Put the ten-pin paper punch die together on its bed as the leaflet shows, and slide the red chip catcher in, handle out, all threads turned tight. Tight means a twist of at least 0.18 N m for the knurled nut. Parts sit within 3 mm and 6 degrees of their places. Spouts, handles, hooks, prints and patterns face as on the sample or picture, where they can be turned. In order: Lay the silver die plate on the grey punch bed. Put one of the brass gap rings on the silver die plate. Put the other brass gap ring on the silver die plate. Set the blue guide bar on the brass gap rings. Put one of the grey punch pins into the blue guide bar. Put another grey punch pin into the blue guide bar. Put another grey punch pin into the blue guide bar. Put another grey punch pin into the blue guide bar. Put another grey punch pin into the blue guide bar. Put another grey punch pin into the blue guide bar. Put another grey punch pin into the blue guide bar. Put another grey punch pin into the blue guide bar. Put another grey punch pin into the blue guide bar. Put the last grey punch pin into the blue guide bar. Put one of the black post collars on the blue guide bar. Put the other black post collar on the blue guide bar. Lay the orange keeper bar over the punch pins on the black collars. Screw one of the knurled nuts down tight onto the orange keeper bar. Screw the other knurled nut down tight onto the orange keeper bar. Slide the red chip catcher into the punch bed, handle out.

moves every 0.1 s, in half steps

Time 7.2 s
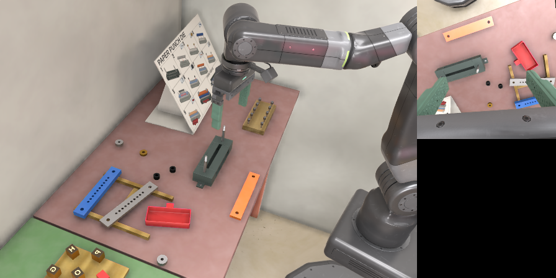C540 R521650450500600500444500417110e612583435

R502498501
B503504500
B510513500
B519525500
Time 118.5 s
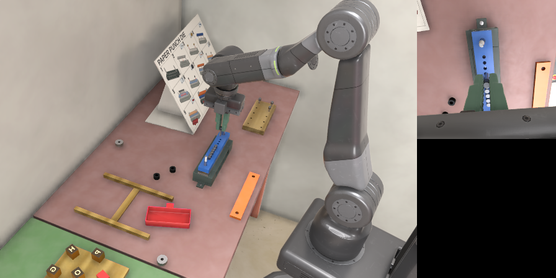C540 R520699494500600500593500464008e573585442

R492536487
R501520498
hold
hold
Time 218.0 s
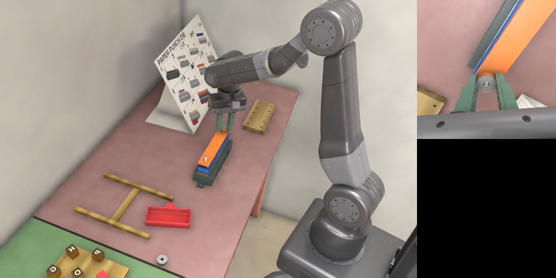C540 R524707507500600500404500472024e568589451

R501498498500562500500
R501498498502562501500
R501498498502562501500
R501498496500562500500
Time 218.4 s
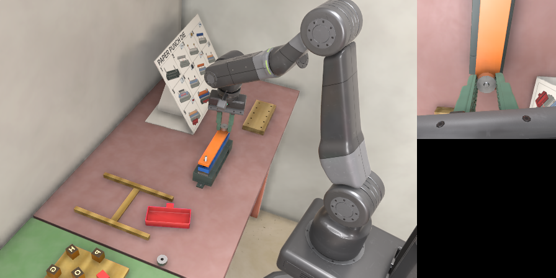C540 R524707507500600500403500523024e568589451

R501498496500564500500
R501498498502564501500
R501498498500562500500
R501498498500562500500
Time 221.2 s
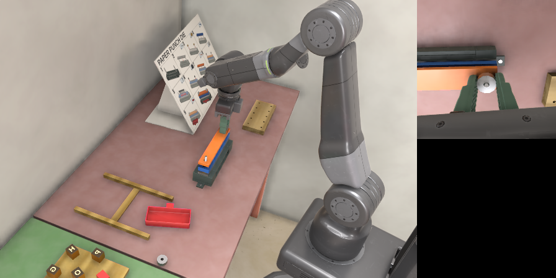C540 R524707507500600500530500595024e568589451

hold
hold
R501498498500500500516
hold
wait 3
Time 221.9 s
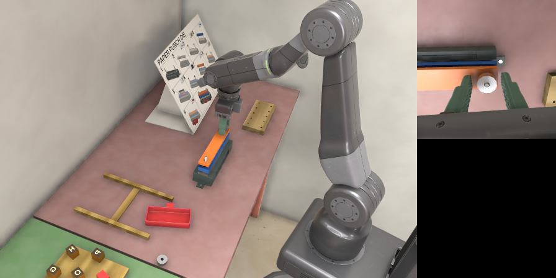C540 R524707506500600500530500596040e568589451

R503488499500502500500
R501472498
R499458496
R498450493
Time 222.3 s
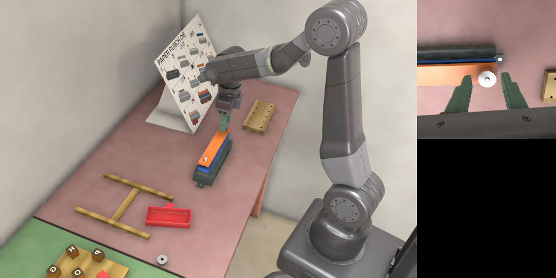C540 R524702506500600500530500595040e570588449

R494458476500492500500
R483474447500480500500
R474490423500470500500
R471500409500464500500
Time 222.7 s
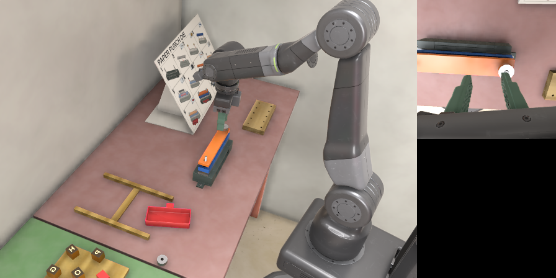C540 R520696496500600500518500598040e574585442

R470504406500462500500
R468506406500462500500
R468508406499464502500
R469508404499464502500
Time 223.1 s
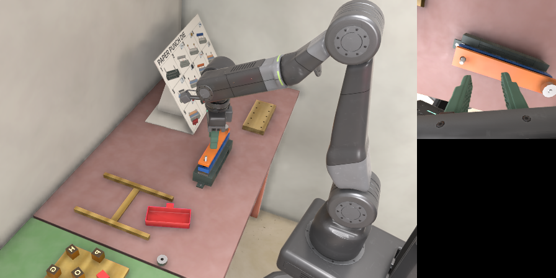C540 R513698476500600501490499600040e575584434

R469510404498462499500
R468512406498462499500
R467514408498464499500
R468512406499464502500
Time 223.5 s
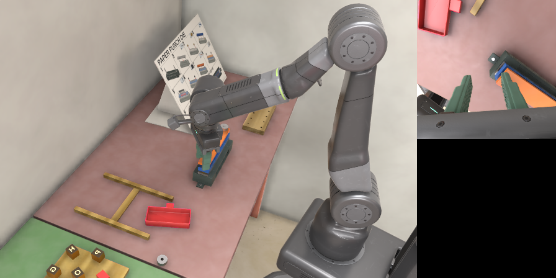C540 R506700456501600501463500593040e573584428

R468514406499464502500
R468514406497464501500
R468516406498462499500
R468518406500462500500
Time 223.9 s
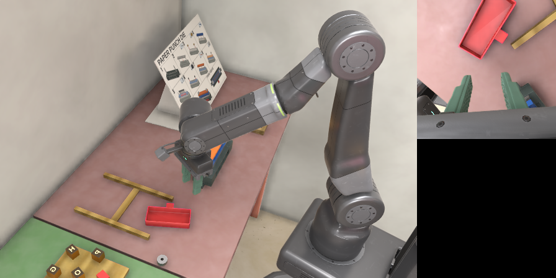C540 R499704436500600501439500579040e569585422

R468520406499464502500
R467522408497464501500
R467524408498462499500
R468526406498462499500
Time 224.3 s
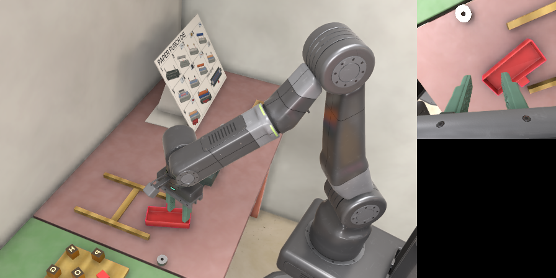C540 R493708418500600501422500563040e561588414

R469532408499464502500
R472540413499466502500
R479540435498474499500
R488536464498486499500
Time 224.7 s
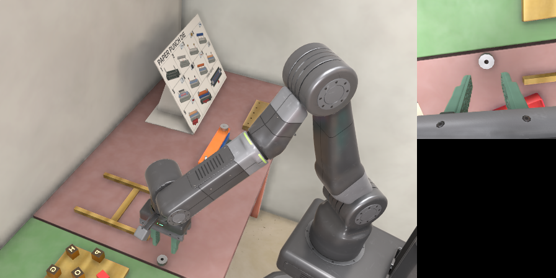C540 R487716398500600501408500540040e553594405

R495524485499494502500
R499510496499498502500
hold
hold
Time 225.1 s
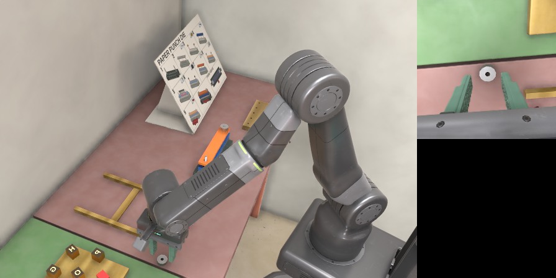C540 R485720395500600500407500536040e550595403

hold
R502498501
hold
R501496503
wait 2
R502500501
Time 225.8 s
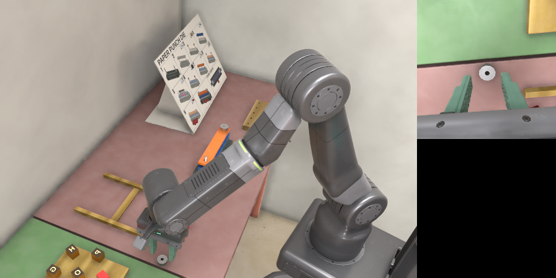C540 R485720395500600500407500536040e550595403

R501508503
R501518503
R501528503
R499532502
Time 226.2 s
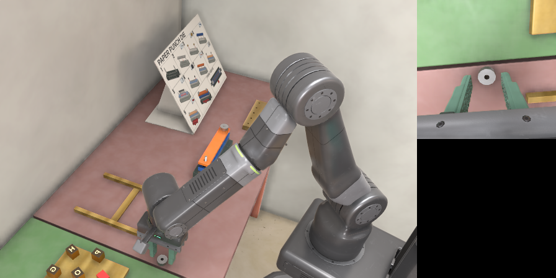C540 R485723396500600500407500536040e548597402

R499526502
R502516501500500500460
R504506501
R502500501
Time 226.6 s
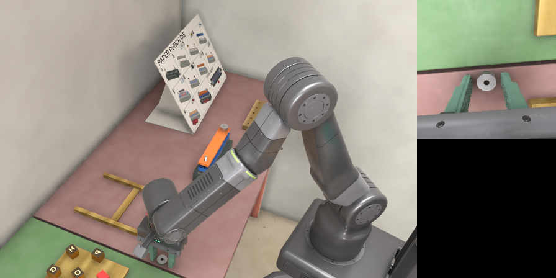C540 R485727396500600500407500536040e546599401

hold
hold
hold
R502496501
R501484503500498500500
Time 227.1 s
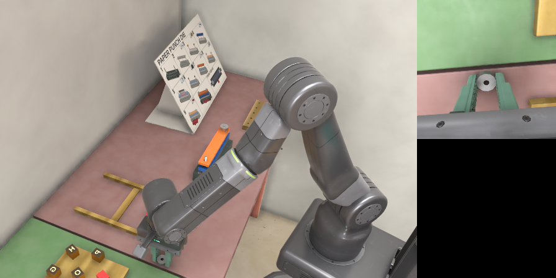C540 R485727396500600500407500536025e546599401

R504472508500494500500
R513462530500472500500
R521458554500450500500
R526456571500434500500
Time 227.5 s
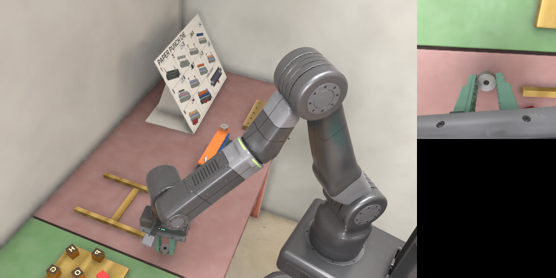C540 R487720402500600500401500517025e551594406

R527462578500428500500
R527466580500424500500
R529468580501424498500
R529468578501424498500
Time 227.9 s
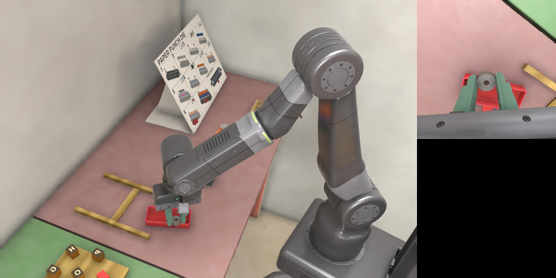C540 R492713418500600500407500463025e559589415

R529470578500424500500
R529472580502424501500
R529472580502424501500
R529472578500424500500
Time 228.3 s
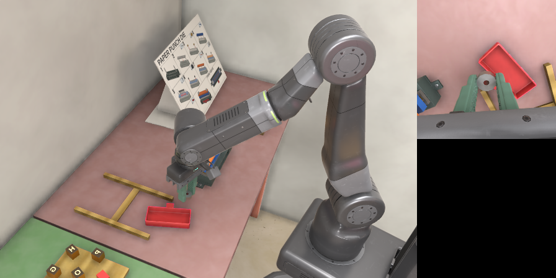C540 R498707435500600500441500419025e566586422

R527474578500424500500
R529476580503422499500
R527476580503422499500
R527476578502424501500
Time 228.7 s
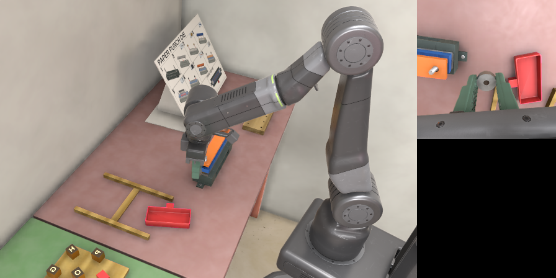C540 R504701452500600500494500400025e571584428

R527480578500426500500
R526486571500432500500
R521494559503442499500
R514506537502464501500
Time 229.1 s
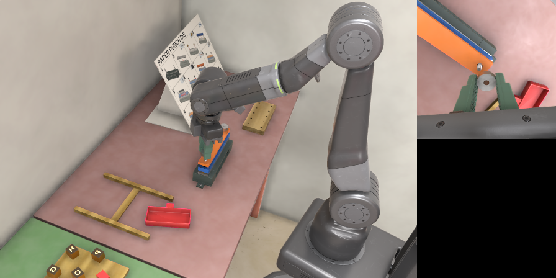C540 R509699467500600500542500409025e574584432

R507516515500484500500
R503514503
hold
hold
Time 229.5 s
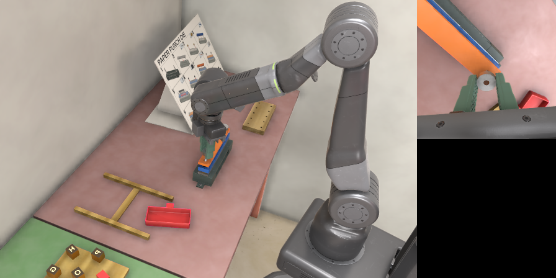C540 R510701469500600500548500412025e572584433

hold
hold
hold
R501500498
hold
R501500498
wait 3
R500502500
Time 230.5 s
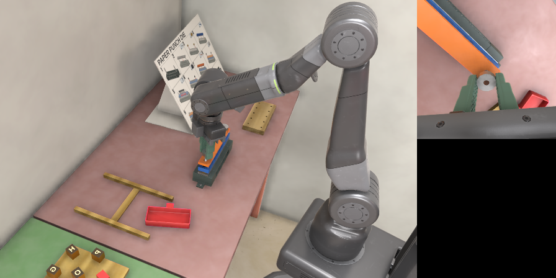C540 R510701469500600500548500412025e572584433

R501504498
R501506498
R503508499
R502510501
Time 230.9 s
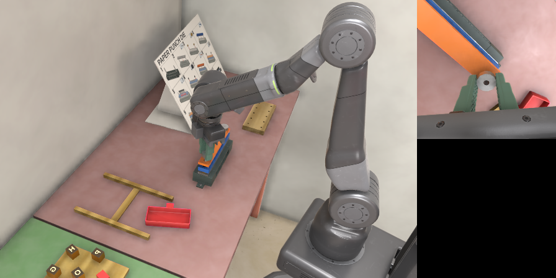C540 R509703469500600500548500412025e571585433

R502512501
R502510501
R502510501
R503508499
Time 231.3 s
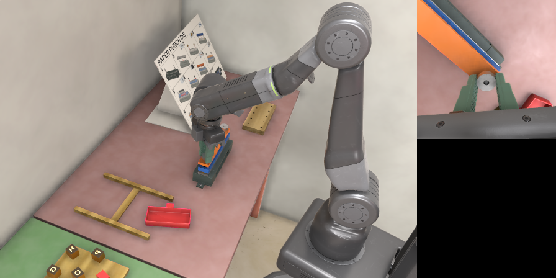C540 R509705469500600500548500412025e569585434

hold
R503498499
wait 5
R503500499500544500500
R503500499500588500500
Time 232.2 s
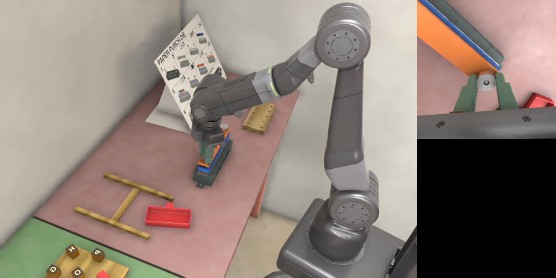C540 R509706469500600500537500407025e569585434

R503500499500608500500
R503500499500610500500
R503500499500610500500
R503500497500610500500
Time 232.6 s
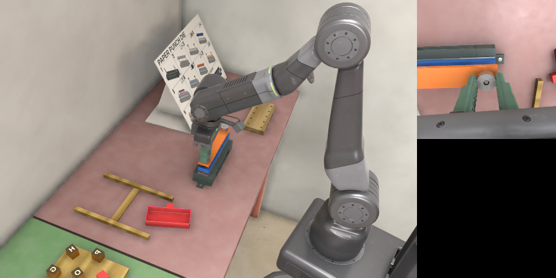C540 R509706469500600500460500408025e569585434

R503500497500612500500
R503500497500612500500
R501500496500610500500
R501502496500604500500
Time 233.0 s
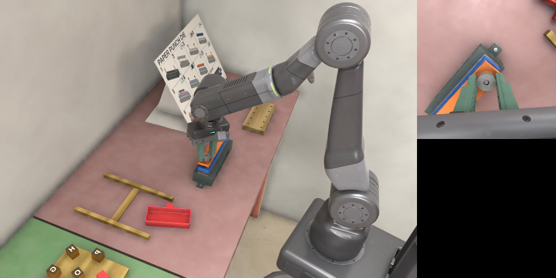C540 R510706470500600500406500466025e569585434

R501500496500580500500
R501500496500554500500
R499500496500540500500
R499500496500538500500
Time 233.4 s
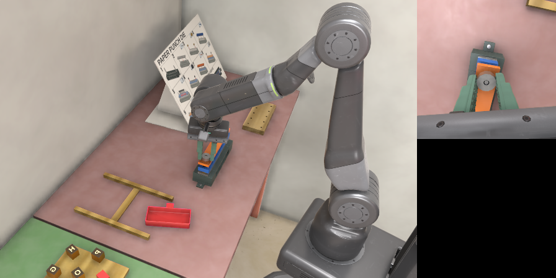C540 R510706470500600500401500512025e569585434

R499500496500538500500
R499500496500542500500
R499502496500566500500
R499502496499592502500
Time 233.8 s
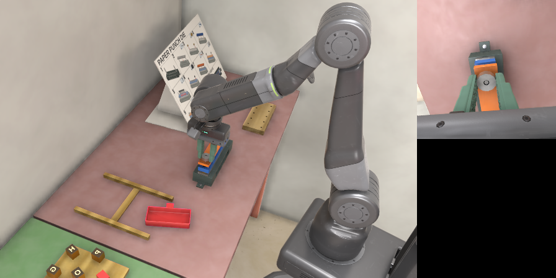C540 R510706470500600500411500546025e569585434

R499502496499606502500
R499502496500610500500
R497502497499610502500
R497502497499604502500
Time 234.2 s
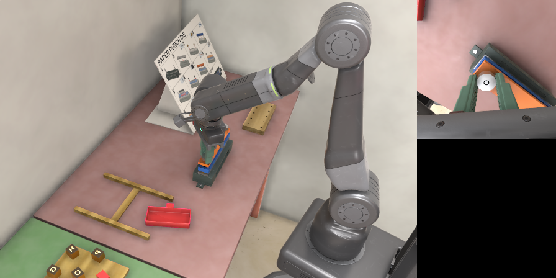C540 R510706469500600500471500596025e569585434

R497502497499566502500
hold
R497502497500504500500
hold
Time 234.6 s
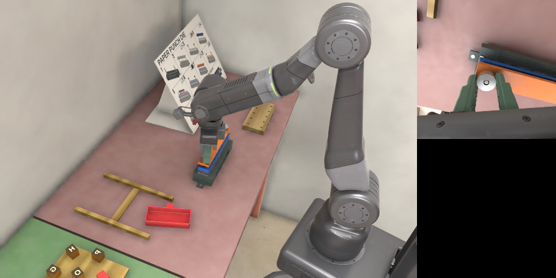C540 R510706469501600500499500600025e569585434

hold
R500500500
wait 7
R502498501500500500511
hold
hold
hold
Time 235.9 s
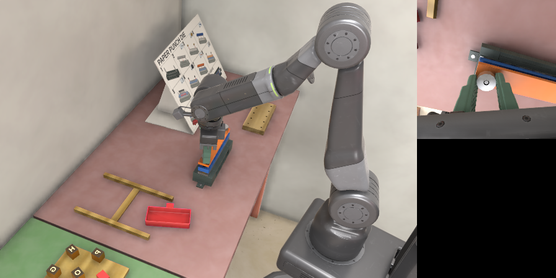C540 R510706469500600500500500600031e569585434

hold
R501500498
R501500498
R500500500500472500500
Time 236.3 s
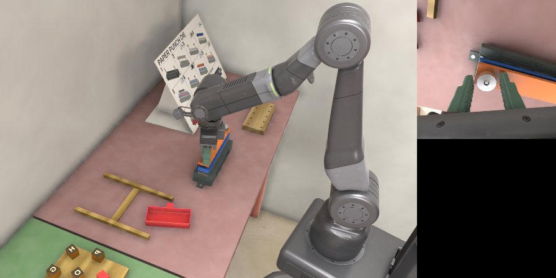C540 R510706469501600500498500600036e569585434

R498500499499428502500
R499502497499398502500
R501500498500390500500
R502500501500388500500
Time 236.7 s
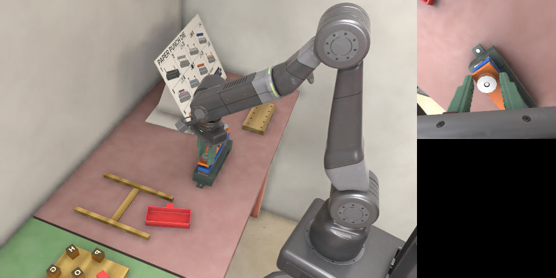C540 R510706469500600500431500573036e569585434

R502500501500388500500
R502500501500388500500
R501498498500388500500
R501498498500390500500
